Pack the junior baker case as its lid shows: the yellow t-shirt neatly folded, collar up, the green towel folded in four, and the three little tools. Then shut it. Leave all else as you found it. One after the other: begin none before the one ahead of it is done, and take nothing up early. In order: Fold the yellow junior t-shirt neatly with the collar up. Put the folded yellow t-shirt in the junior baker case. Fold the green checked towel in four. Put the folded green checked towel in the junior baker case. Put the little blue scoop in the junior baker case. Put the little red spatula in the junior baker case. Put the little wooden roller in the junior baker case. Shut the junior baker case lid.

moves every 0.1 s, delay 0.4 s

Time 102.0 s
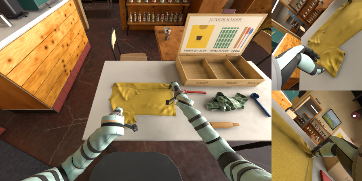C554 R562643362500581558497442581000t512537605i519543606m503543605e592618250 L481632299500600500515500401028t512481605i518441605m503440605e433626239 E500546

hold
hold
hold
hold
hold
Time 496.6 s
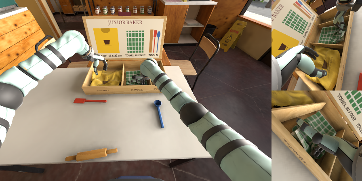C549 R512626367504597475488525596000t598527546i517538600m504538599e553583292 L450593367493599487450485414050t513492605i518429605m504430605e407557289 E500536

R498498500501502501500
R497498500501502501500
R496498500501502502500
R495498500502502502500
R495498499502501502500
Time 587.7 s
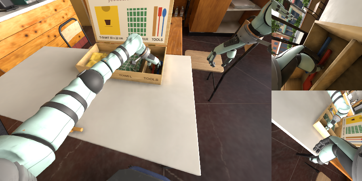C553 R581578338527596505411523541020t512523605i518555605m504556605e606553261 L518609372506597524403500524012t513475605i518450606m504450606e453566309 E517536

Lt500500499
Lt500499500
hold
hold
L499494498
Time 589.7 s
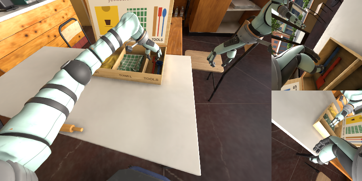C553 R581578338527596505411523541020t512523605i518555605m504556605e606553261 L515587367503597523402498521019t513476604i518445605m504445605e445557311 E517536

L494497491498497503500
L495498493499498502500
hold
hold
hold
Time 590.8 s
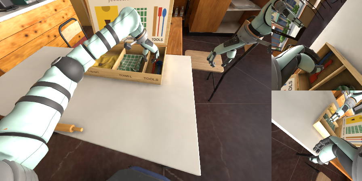C553 R581578338527596505411523541020t512523605i518555605m504556605e606553261 L510584361490598517402488513019t513476604i518445605m504445605e439553311 E517536

R499472497e486473500 L499472497e515476490
R499477499e485475501 L499477499e515478490
R500481500e486477500 L500481501e515478490
R500482500e486478500 L500482500e514478490
R500482499e485479501 L499482499e514479490
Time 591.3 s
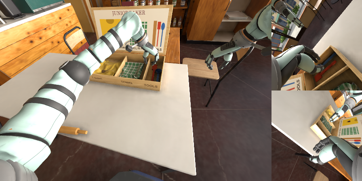C550 R583578343527596506412522541020t512523605i518555605m504556605e605554266 L512584367490598517402488513019t513476604i518445605m504445605e444557315 E517536

R500481499e484479501 L499482498e516479490
R499484499e483480502 L500484498e518478489
R499491499e483484502 L500490499500500500500e519481489
R499497499e488493503 L499498499e515492494
R499500499 Le508500499
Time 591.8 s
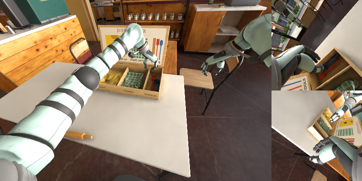C546 R586582351527596505412522541020t512523605i518555605m504556605e601556272 L515588375490598517402488514019t513476604i518445605m504445605e453559318 E517536

R500500500499500500500 L500500499500499501500
L500497499
hold
L497496496t499504500i500497500m500496500
L492497495500498500500t499509500i500491500m500491500
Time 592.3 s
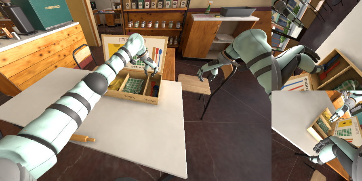C544 R587587356527596505412522541020t512523605i518555605m504556605e597558276 L517594379490598516402488514019t513476604i518445605m504445605e460561318 E517536

L488499494500496500500t500514500i500486500m500486500
L486500493500495500500t500516500i500484500m500485500
L484500493500495500500m500489500
L484500493500495500500
L483500492499494500500
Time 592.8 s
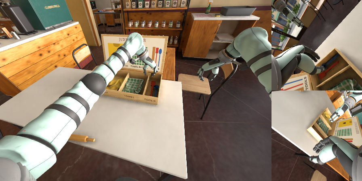C544 R587587355526596504412522541020t512523605i518555605m504556605e597557276 L515593379489598516401487511030t512482605i518439605m504439605e458562318 E517536

L482500491499493501500m500499500
L480501491500493501500
L478501491500492500500
L476502490499491500500
L474503488499490501500
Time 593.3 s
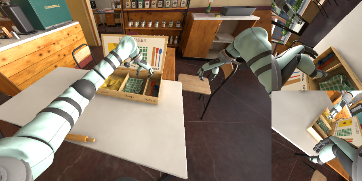C545 R587587355526596504412523541020t512523605i518555605m504556605e597557276 L506594375487598515401486500057t513495605i518426605m504426605e446568318 E517536

L472503487499489501500
L470503486499489501500
L469504485499488501500
L468505484499487501500
L466506482499486501500
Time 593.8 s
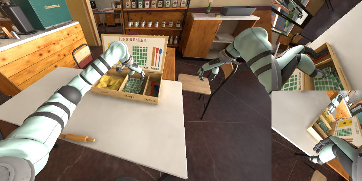C545 R587587355526596504412523541020t512523605i518555605m504556605e597557276 L493596369483598512403485483057t513496605i518425605m504426605e430573315 E517536

L465506481499486502500
L464507480499485502500
L464507480499485501500
L464508479499484501500
L464509478499484502500
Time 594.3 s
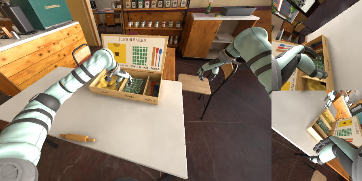C545 R588587356526596504412523541020t512523605i518555605m504556605e597557276 L476600360479598507410484460057t513496605i518425605m504426605e411575307 E517536

L464509477499484502500
L464509476499484502500
L463509476499484503500
L463509476499485503500
L465510476499485503500e481480473
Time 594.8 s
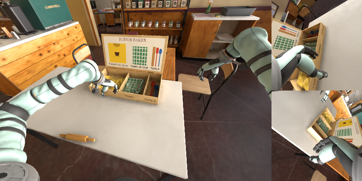C545 R588587356526596504412523541020t512523605i518555605m504556605e597557276 L456605348476597499426481435057t513496605i518425605m504426605e392571294 E517536

L467511476499486503500e484478474
L469511477499486503500e487475477
L472510477499487503500e492474480
L475510478499488502500
L477510478499488502500
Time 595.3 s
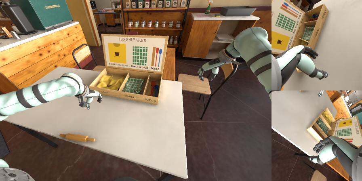C545 R588587356527596504412523541020t512523605i518555605m504556605e597557277 L436612335473596491449478417057t513496605i518425605m504426605e378560277 E517536

L480511478499489502500
L483510480500491502500
L485509482500491502500
L489508483499492502500
L491508484499494502500
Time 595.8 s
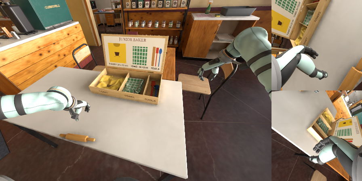C545 R588587356527596504412523541020t512523605i518555605m504556605e597557277 L422618323473595483471475407057t513496605i518425605m504426605e373546265 E517536

L493509486500495502500
L494509487500496501500
L494508488499497501500
L495508488499497501500
L496508489500497501500
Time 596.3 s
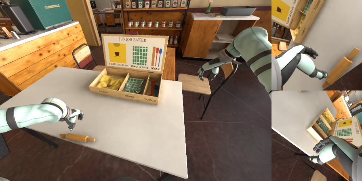C545 R588587356527596504412523541020t512523605i518555605m504556605e597557277 L416624314473594479486474404057t513496605i518425605m504426605e370550257 E517536

L497507490500498501500
L498503494
L499499497500499500500
hold
hold
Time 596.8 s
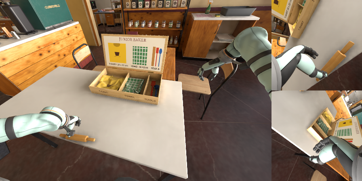C545 R588587356527596504412523541020t512523605i518555605m504556605e597557277 L413630308473593477492474404057t513496605i518425605m504426605e369554253 E517536

hold
hold
L501498500
hold
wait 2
L501499498501501500500
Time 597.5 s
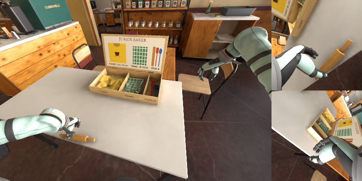C545 R588587356527596504412523541020t512523605i518555605m504556605e597557277 L412631308473593476493473404057t513496605i518425605m504426605e369554252 E517536

L501501496503501500500
L501503494505501500500
L501505494506501499500
L502509494507502499500
L502511494507502499500
R500499498 L502512494506502499500
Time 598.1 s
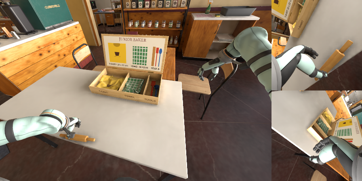C545 R588587356527596504412523541020t512523605i518555605m504556605e597557277 L413631307473594478492475403057t513496605i518425605m504426605e369555251 E517536

L502512495
L502510497
L501508499501500500500
L501504499
hold
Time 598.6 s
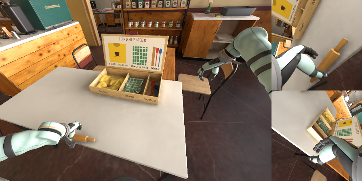C544 R588587356527596504412523541020t512523605i518555605m504556605e597557277 L413637305474596490489487401057t513496605i518425605m504426605e368564242 E517536

hold
hold
L500499499
L500500499
L500501499
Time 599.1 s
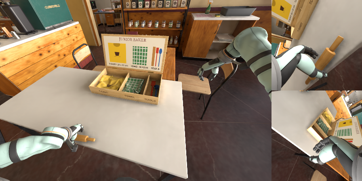C544 R588587356527596504412523541020t512523605i518555605m504556605e597557277 L414642305474596492489488401057t513496605i518425605m504426605e369569241 E517536

L500502499
L500502499
L499502499500499500500
hold
L500499499
hold
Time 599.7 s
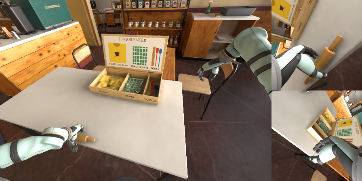C544 R588587356527596504412523541020t512523605i518555605m504556605e597557277 L414643305474596492489488401057t513496605i518425605m504426605e369570241 E517536

hold
Lt500494500i500506500m500506500
Lt500489500i500512500m500511500
Lt500488500i500512500m500512500
Lt500489500i500512500m500512500
Lt500490500
Lt500492500i500505500m500505500
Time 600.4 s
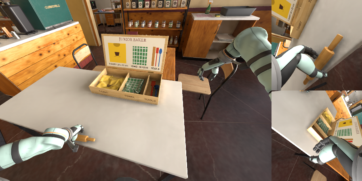C544 R588587356527596504412523541020t512523605i518555605m504556605e597557277 L414644305474596491489488401055t513495605i518427605m504427605e369571241 E517536

Lt500497499m500502499
Lt501487497i499509498m500505498
Lt502478492i499515495m500509496
Lt502474491i499517494m500510496
Lt502473491i500518494m500512497
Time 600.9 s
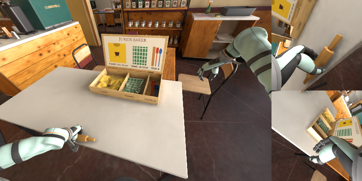C544 R588587356527596504412523541020t512523605i518555605m504556605e597557277 L414644305474596491489488401028t513482605i518441606m504441606e369571241 E517536

Lm500511497
hold
Lt502474491i499516495
Lt502475492i498515495m501509497
Lt502477492
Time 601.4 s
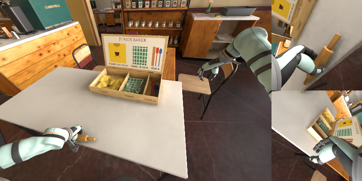C545 R588587356527596504412523541020t512523605i518555605m504556605e597557277 L414644305474596491489488401025t513481604i518443605m503442605e369571241 E517536

Lt502478493i499514496
hold
hold
L501493499
L501488500t501479494
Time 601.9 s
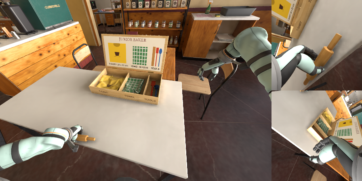C545 R588587356527596504412523541020t512523605i518555605m504556605e597557277 L414644305474596491489488401025t513481604i517443605m504442605e369571241 E517536

L501486500i499513496m500508497
L501486500
L501486501
L502485502
L503484503
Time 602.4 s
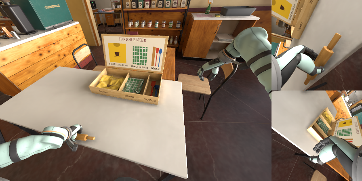C544 R588587356527596504412523541020t512523605i518555605m504556605e597557277 L414641305474596491490488401026t513481604i518443605m504442605e369569241 E517536

L504483504
L505482505
L506482507
L508482508t501477493i500514495m500509497
L509482509500501500500
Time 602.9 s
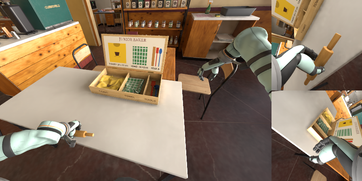C544 R588587356527596504412523541020t512523605i518555605m504556605e597557277 L415633307474596491489488401026t513481604i517443605m504442605e368564243 E517536

L509484509500504499500
L510485509500508499500
L512484509500510498500
L514484510500510498500
L515484512500511498500
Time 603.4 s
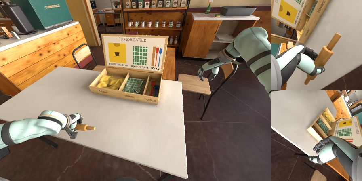C545 R588587356527596504412523541020t512523605i518555605m504556605e597557277 L419625312474596492488488401025t513481604i518444605m504442605e368558250 E517536

L517485513500512498500
L519485513500512498500e507479521
L521484514500512497500e510476523
L524485515500513497500e512473525
L525485515500514497500e511482523
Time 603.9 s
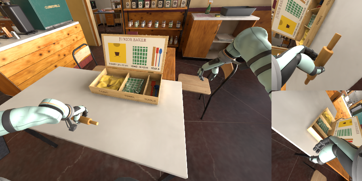C545 R588587356527596504412523541020t512523605i518555605m504556605e597557277 L426617319476597496469488406025t513481604i518444605m504442605e370553256 E517536

L524484516500513497500e507508519
L526486517500514497500
L529487517500515497500
L529487518500515497500
L530488518500515497500
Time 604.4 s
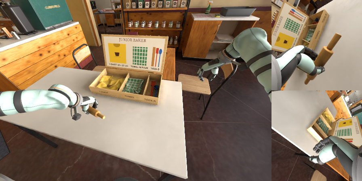C544 R588587356527596504412523541020t512523605i518555605m504556605e597557277 L438610328480598501446490416025t513481604i518444605m504442605e375542268 E517536

L530488518500515497500
L530488517500514498500
L530488517501514500500
L529488518502513501500
L528489518502513502500
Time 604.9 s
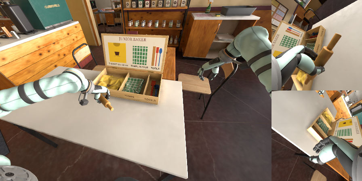C545 R587586355527596504412523541020t512523605i518555605m504556605e597557276 L454603338486599505424492435025t513481604i518444605m504442605e379558280 E517536

L529489517503513503500
L529490517503512503500
L528490516502512503500
L527490516502512503500
L526491516502511502500
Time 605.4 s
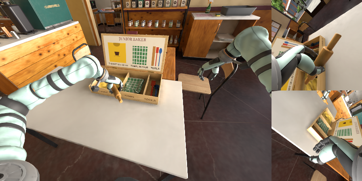C545 R587586355527596504412523541020t512523605i518555605m504556605e597557276 L470598349486599510410491457025t513481604i518444605m504442605e393567296 E517536

L525492514502510502500
L524493514503510502500
L523493513502509502500
L522493512502509502500
L520494512502508502500
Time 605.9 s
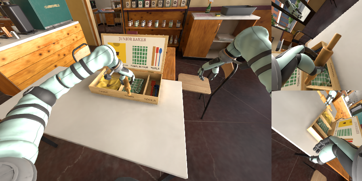C545 R587586355527596504412523541020t512523605i518555605m504556605e597557276 L485594360483597516403487479025t513481604i518444605m504442605e410568309 E517536

L519495511502507502500
L518495510502507502500
L517495509502507501500
L516495509502506501500
L514496508501506501500
